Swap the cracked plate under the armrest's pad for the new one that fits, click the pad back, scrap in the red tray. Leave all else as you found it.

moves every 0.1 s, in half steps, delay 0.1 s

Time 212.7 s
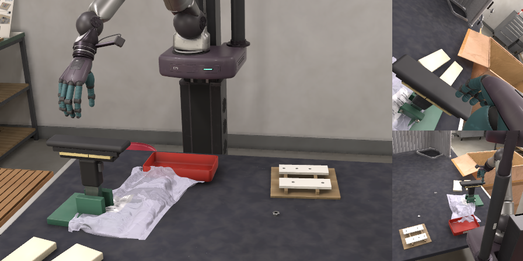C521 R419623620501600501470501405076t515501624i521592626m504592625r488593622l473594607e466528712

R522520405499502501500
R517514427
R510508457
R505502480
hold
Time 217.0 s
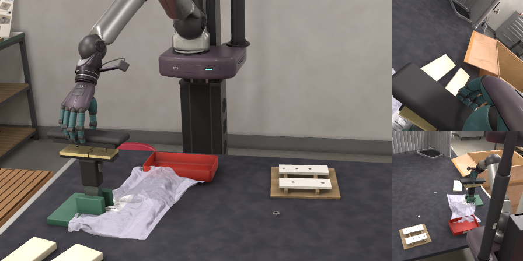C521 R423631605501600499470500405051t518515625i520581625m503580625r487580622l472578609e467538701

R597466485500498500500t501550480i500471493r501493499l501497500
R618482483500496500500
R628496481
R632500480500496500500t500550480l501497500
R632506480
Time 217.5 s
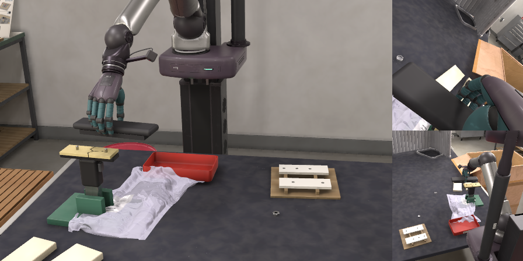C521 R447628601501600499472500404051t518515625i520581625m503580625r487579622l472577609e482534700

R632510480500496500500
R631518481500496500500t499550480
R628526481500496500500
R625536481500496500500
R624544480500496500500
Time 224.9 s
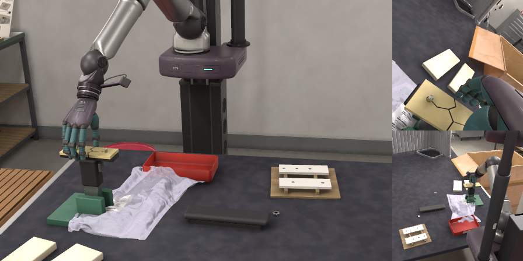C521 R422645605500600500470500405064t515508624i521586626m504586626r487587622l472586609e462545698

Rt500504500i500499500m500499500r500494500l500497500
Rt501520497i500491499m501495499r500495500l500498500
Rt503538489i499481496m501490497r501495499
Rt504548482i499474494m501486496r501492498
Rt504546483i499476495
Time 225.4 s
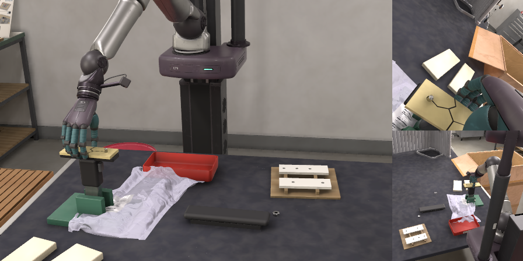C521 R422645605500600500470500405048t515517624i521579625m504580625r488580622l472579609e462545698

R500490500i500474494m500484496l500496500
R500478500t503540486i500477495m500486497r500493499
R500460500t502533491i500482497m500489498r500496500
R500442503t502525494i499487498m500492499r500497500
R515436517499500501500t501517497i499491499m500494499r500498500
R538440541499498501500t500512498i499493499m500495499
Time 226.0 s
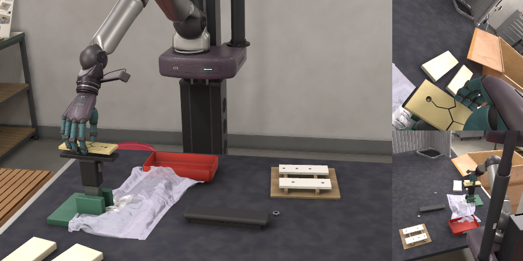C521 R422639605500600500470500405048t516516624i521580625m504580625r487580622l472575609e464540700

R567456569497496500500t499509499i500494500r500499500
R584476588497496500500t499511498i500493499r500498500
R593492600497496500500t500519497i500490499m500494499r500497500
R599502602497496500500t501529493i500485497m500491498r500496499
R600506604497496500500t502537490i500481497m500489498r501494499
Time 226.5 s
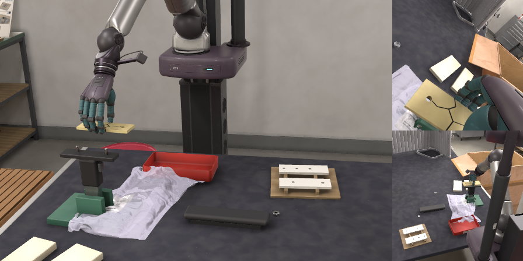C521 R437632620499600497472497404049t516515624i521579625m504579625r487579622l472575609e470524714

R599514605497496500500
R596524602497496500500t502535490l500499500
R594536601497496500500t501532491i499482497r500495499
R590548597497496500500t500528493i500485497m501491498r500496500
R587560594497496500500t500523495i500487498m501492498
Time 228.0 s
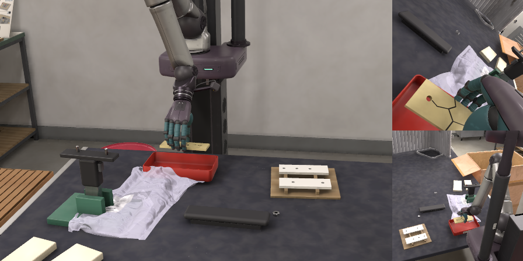C521 R485672669498600491479491403049t516516624i521579625m504579625r487579621l472575609e460541701

hold
Rt500526494
hold
hold
R499516504
R499534507500498500500t499525495i500487498
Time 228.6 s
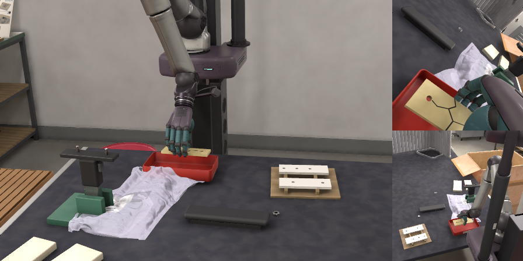C521 R485675669498600491479491403048t516516624i521579625m504579625r487579621l472575609e460543700

R500556506
R500564503499498501500
R501560501
R500548500t500524495i500488498r501497500
R499528501
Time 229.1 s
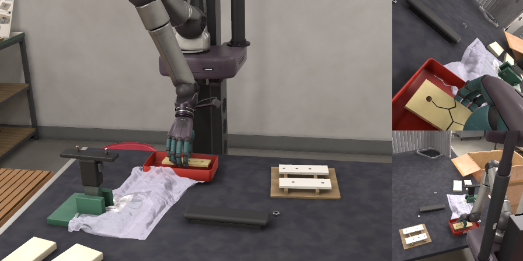C521 R485686669498600491480491402049t515515624i521579625m504579625r487579621l472575609e458557693

R499512501
hold
hold
hold
Rt500518497i500491499m500494499r500497500
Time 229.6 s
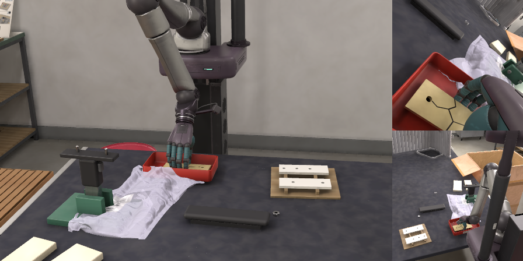C521 R485689669498600491480491402049t515515624i521579625m504579625r488579622l472575609e458559692

Rt500506500i500497500m500498500r500499500
Rt500499500i500501500m500501500r500501500l500501500
Rt500497500i500503500m500503500r500504500l500504500
Rt500496500i500505500m500505500r500506500l500506500
Rt500486500i500514500m500513500r500513500l500518499
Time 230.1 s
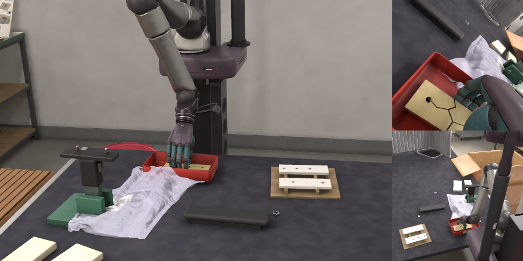C521 R485689669498600491480491402054t515512625i521581625m504581626r488581622l472577609e458559692

Rt500489500i500510500m500510500r500510500
R499500501t500493500
R499496501
R500482503e496482510
R500460503t500500499e499460521
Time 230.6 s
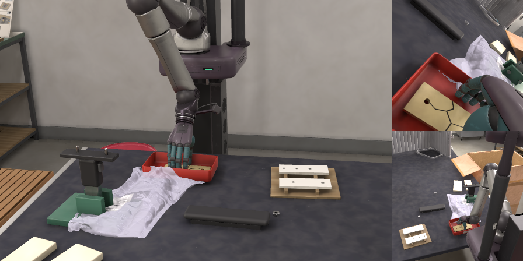C521 R485689669498600491480491402075t515502625i521592625m504592626r487592622l472592608e458558692

R501430501e507424537
R506404500
R527392489
R552398480503498500500
R584426467
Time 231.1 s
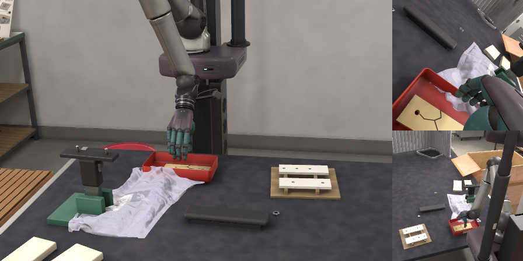C521 R487672668498600491480490402075t515502624i521592625m504592626r487592622l472592608e464538702

R606456458504496498500
R619482450504496498500
R623492449e587504478
R625496450503498500500e584512475
R625498450503498500500
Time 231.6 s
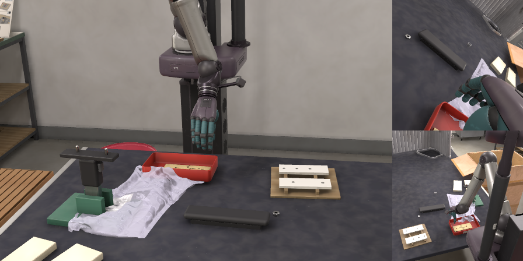C521 R510665658499600494482493402075t515502624i521592625m504592626r487592622l472592608e483534700

R625498450504496498500
R625498450504496498500
R625498450
R623498449503498500500e566536480
R623498449503496500500
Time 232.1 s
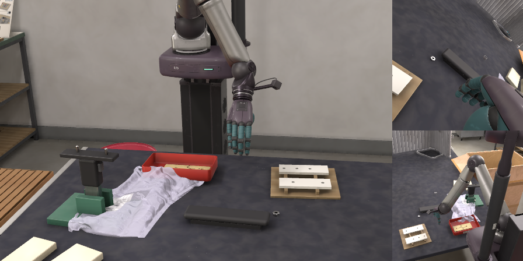C521 R537665647499600496484496401075t515502624i521592625m504592626r487592622l472592608e500539696

R623498449504496498500
R625500450
R620506452503498497500
R606526458501498499500
R588546465501498499500
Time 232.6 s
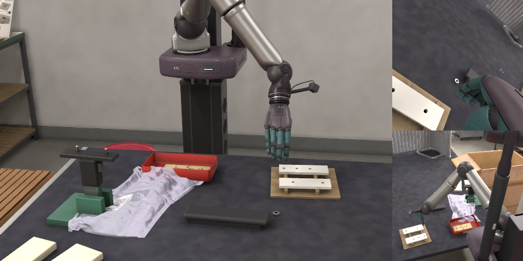C521 R564666636500600499486499401075t515502624i521592625m504592626r487592622l472592608e512550691

R557556477
R528550488
R508532497
hold
hold
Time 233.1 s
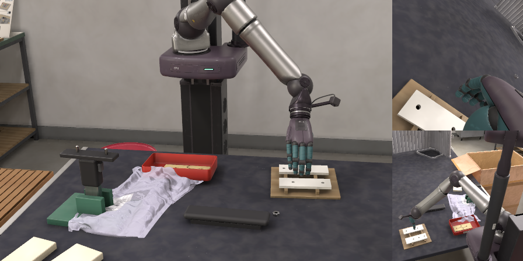C521 R573676631500600500487500401075t515502624i521592625m504592626r487592622l472592608e519561688

hold
hold
R499512501
R500526500
R499544499
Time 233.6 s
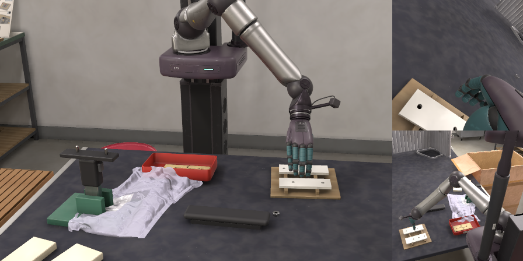C521 R573677631500600500487500401075t515502624i521592625m504592626r487592622l472592608e519562688

R499554499
R497554500
R499542501
R499524501
hold
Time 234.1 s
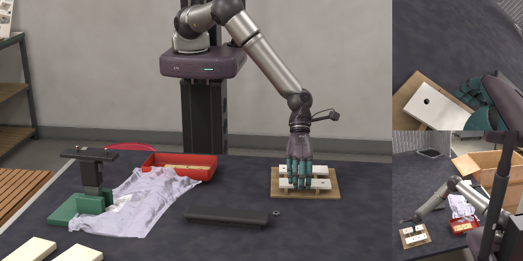C521 R573687631500600500487500401075t515502624i521592625m504592626r487592622l472592608e522570686

hold
hold
hold
hold
Rt500513501i500489500m500489500r500490500l500489501
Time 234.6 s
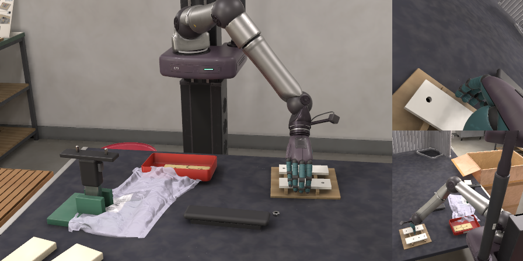C521 R573688631500600500487500401075t515502624i521592625m504592626r487592622l472592608e522570686

Rt500514501i500488500m500488500r500489500l500487501
Rt500513500i500488500m500488500r500489500l500488500
Rt500502500i500499500m500499500r500494500l500498499
Rt501517497i499491499m500496499r500495500l500499500
Rt503536490i499482497m500491497
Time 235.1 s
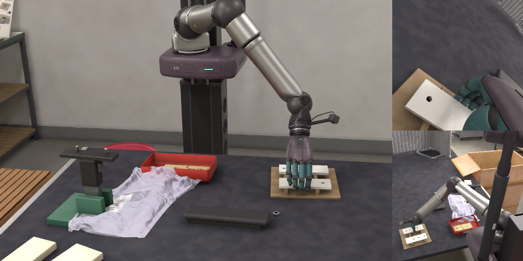C521 R573688631500600500487500401053t515513625i521581626m504581626r488580622l472579609e522570686

Rt504548482i499474494m501486496r500492498
Rt503544483
R499490501i500472493m501484496l500496500
R499472501t502539487i500475495m500485497r501493499
R496448502t500533490i500479496m500488498r501494499
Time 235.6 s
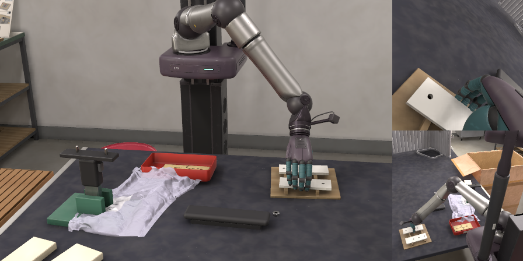C521 R573688631500600500487500401048t517517624i521580625m504580625r487579621l472576609e521569686

R492420500t499525494i499484498m500491499r501497500
R476404499t498518497i500488499m501493499
R452400493t498512498i500491499m501494499r500498500
R423410491t498509498i500493499m500495499r500499500
R398426486500502500500t499509499i500495500m500496500r500498500
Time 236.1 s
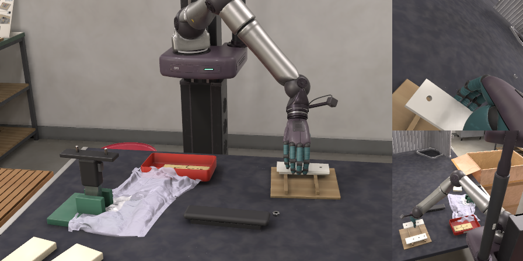C521 R568671630500600499487499401049t515515624i521579625m504579625r488579622l472575609e513554689

R384438483500504500500t500514498i500493499m500496499
R375448480t501524496i500488499m500493499r500497500
R374450479501504501500t503535491i499482496m500490497r500495499
R372452481m500490498
R372450481500504500500t502533492
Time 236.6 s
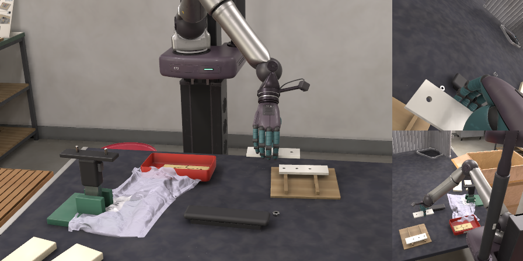C521 R544658626500600500485500401048t515515624i521578625m504579625r488579622l472575609e496542694

R372450481500504500500t502531492i500483497
R372450481500504500500t501529493i500484497m501491498
R372452481500504500500t501525495i500487498m500492499r500497500
R374452482500504500500t500522496i500488499m500493499
R372450481500504500500t500520497i500490499m500494499
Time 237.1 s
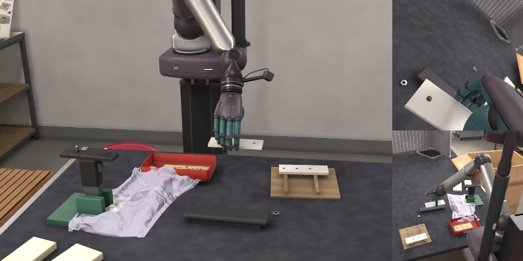C521 R517648621500600500482500402049t515515624i521579625m504579626r487579622l472575609e481533701

R372450481500504500500t500518497r500497500
R372450481500504500500t500517497i499491499
R372452481500504500500t500518497i499490499
R371454479500504500500t500521496i500489498
R369460481t501525495i500487498m500492498r501496499
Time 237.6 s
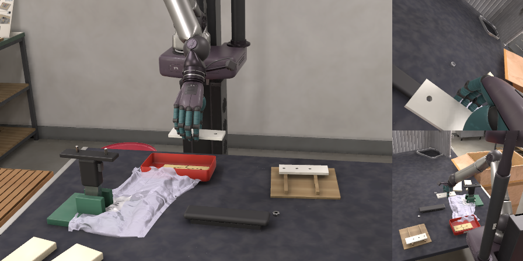C521 R490638617500600500479500402049t515515624i521579626m504579626r487579622l472575609e466530709

R368466479500504500500t501526495i500486498
R367474481
R365480479499504499500t501525495
R365486479499504499500
R365492479497504500500e430542513
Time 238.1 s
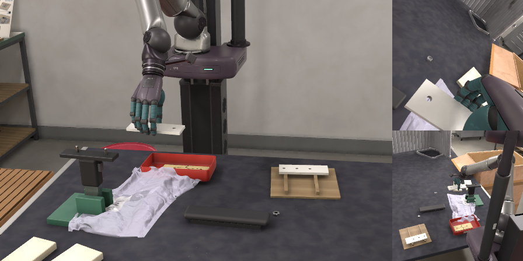C521 R462632612500600500477500403049t515515624i521578625m503578625r488578622l472575609e448535714

R365496479499504501500e434548512
R365498479499504501500e435554507
R368502479500504500500e436562506
R375510480500504500500e443566501
R398520486e456562497
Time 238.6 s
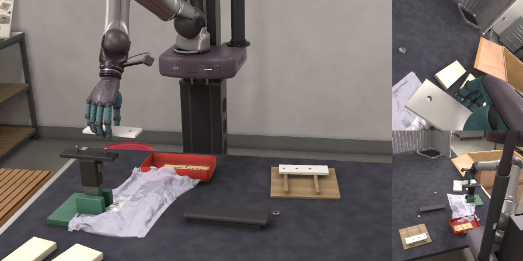C521 R433632607500600500474500403049t515515624i521578625m503578625r488578622l472575609e435547716

R435532493
R469532498
Rt500524495i500487498r500497500
hold
R501500501
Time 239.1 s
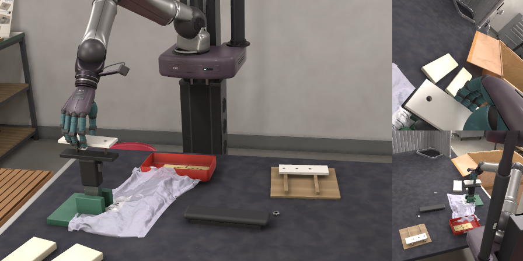C521 R422638606500600500473500404049t515515624i521578625m503578625r488578622l472575609e431553716

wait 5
R501498501
hold
hold
R501504501499502499500
R500512500
R500516500497502497500
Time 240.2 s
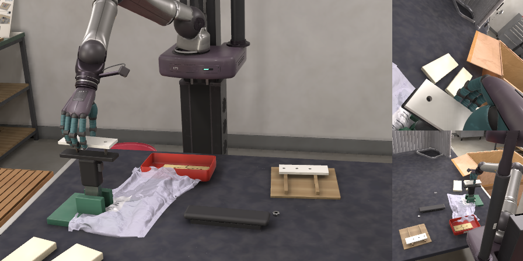C521 R422638605500600499473499404049t515515624i522578625m503578625r488578622l472575609e431554715

R500518500499502499500
R500518500
R501520501
R501520501
R501520501
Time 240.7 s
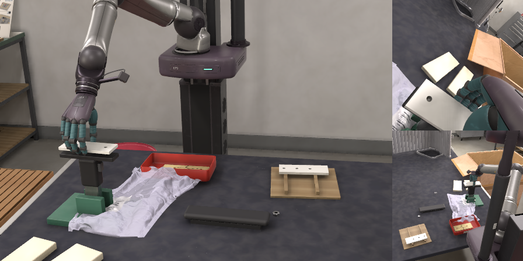C521 R422643605501600499472499404049t515515624i522578625m503578625r488578622l472575609e431556714

R501514501
hold
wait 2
Rt500512498i500494499m500496499r500498500
Rt500499500i500499500m500499500r500499500
Rt500498500i500502500m500502500r500502500l500502500
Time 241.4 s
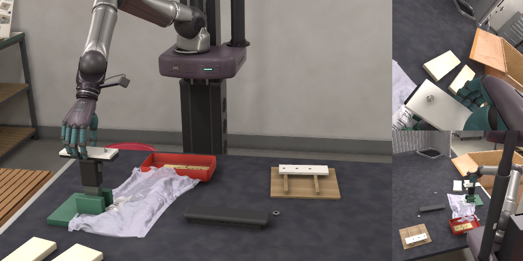C521 R422645605501600499472499404049t515514624i522579625m503579625r488579622l472575609e430557714

Rt500496500i500504500m500504500r500505500l500505500
Rt500491500i500511500m500511500r500511500l500513500
Rt500487500i500513500m500513500r500513500l500515499
Rt500491500i500509500m500509500
Rl501505499
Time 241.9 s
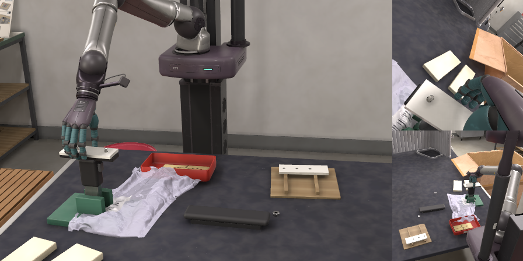C521 R422645605501600499472499404073t515502625i522591626m503591626r487591622l472589609e430557714

Rm501501500l500503499
Ri499500500
R501490501t500501500
R501472501
R507446501l500502499
R520424500
